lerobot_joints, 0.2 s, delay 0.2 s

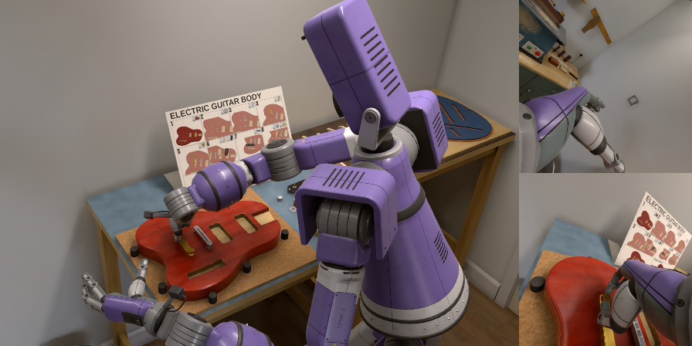R joints 83 -11 -85 49 32 -100 120, 543 51 67, 2 0 -100, 52 -86 1, 6, tips 16 32 106, 18 60 108, 7 45 62, -11 43 56. L joints 6 26 49 115 83 -51 55, 430 432 309, 72 -70 0, -69 -71 12, 96, tips 15 12 123, 21 -106 124, 4 -106 125, -13 -107 122. Torso joints 489. Base. Camera -185 1080 1181, 35 -74 -58, -89 -46 5
{"right_j1.pos": 82.9, "right_j2.pos": -11.4, "right_j3.pos": -84.7, "right_j4.pos": 49.0, "right_j5.pos": 32.0, "right_j6.pos": -100.2, "right_j7.pos": 119.9, "right_grip.pos": 6, "right_thumb_x.pos": 16.5, "right_thumb_y.pos": 32.2, "right_thumb_z.pos": 106.5, "right_index_x.pos": 18.1, "right_index_y.pos": 60.3, "right_index_z.pos": 108.1, "right_middle_x.pos": 6.7, "right_middle_y.pos": 45.3, "right_middle_z.pos": 62.4, "right_ring_x.pos": -10.8, "right_ring_y.pos": 43.1, "right_ring_z.pos": 55.7, "left_j1.pos": 5.7, "left_j2.pos": 26.3, "left_j3.pos": 48.5, "left_j4.pos": 115.2, "left_j5.pos": 83.1, "left_j6.pos": -50.7, "left_j7.pos": 54.7, "left_grip.pos": 100, "left_thumb_x.pos": 15.0, "left_thumb_y.pos": 12.0, "left_thumb_z.pos": 123.1, "left_index_x.pos": 21.1, "left_index_y.pos": -105.6, "left_index_z.pos": 124.2, "left_middle_x.pos": 4.0, "left_middle_y.pos": -106.2, "left_middle_z.pos": 125.3, "left_ring_x.pos": -12.5, "left_ring_y.pos": -106.9, "left_ring_z.pos": 121.5, "t1.pos": 489.4, "forward.pos": 0.0, "left.pos": 0.0, "turn_left.pos": 0.0}

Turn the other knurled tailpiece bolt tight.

{"right_j1.pos": 83.3, "right_j2.pos": -1.4, "right_j3.pos": -87.9, "right_j4.pos": 66.3, "right_j5.pos": 30.5, "right_j6.pos": -93.3, "right_j7.pos": 106.6, "right_grip.pos": 10, "right_thumb_x.pos": 16.3, "right_thumb_y.pos": 29.7, "right_thumb_z.pos": 106.8, "right_index_x.pos": 16.9, "right_index_y.pos": 63.9, "right_index_z.pos": 108.7, "right_middle_x.pos": 6.7, "right_middle_y.pos": 44.5, "right_middle_z.pos": 62.9, "right_ring_x.pos": -10.8, "right_ring_y.pos": 43.1, "right_ring_z.pos": 55.7, "left_j1.pos": 5.7, "left_j2.pos": 26.3, "left_j3.pos": 48.5, "left_j4.pos": 115.3, "left_j5.pos": 83.1, "left_j6.pos": -50.6, "left_j7.pos": 54.7, "left_grip.pos": 100, "left_thumb_x.pos": 15.0, "left_thumb_y.pos": 12.0, "left_thumb_z.pos": 123.1, "left_index_x.pos": 21.1, "left_index_y.pos": -105.6, "left_index_z.pos": 124.2, "left_middle_x.pos": 3.9, "left_middle_y.pos": -106.2, "left_middle_z.pos": 125.3, "left_ring_x.pos": -12.6, "left_ring_y.pos": -106.9, "left_ring_z.pos": 121.5, "t1.pos": 489.5, "forward.pos": -0.1, "left.pos": -0.2, "turn_left.pos": 0.0}
